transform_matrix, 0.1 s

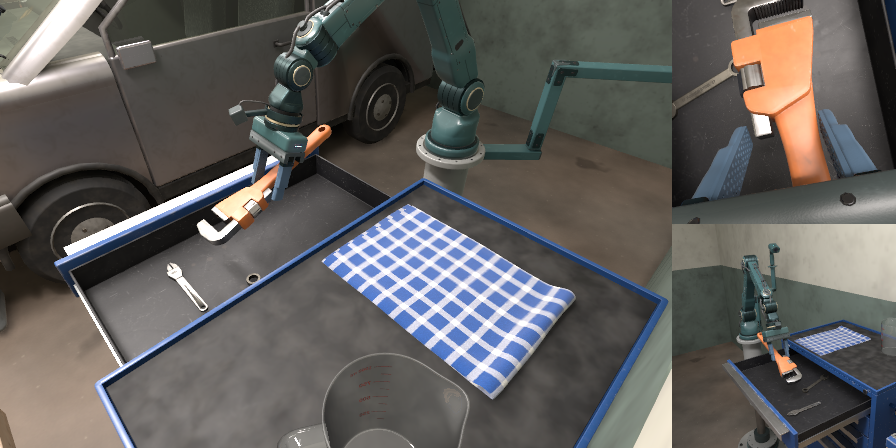R 319 -425 152, 22 -28 -93, -72 -69 3, 59. Camera 964 -264 603, -76 -3 -65, -4 100 -1
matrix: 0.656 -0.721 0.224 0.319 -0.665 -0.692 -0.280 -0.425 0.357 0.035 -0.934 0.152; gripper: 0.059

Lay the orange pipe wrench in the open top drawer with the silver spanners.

matrix: 0.649 -0.728 0.220 0.298 -0.671 -0.684 -0.285 -0.440 0.358 0.037 -0.933 0.119; gripper: 0.050
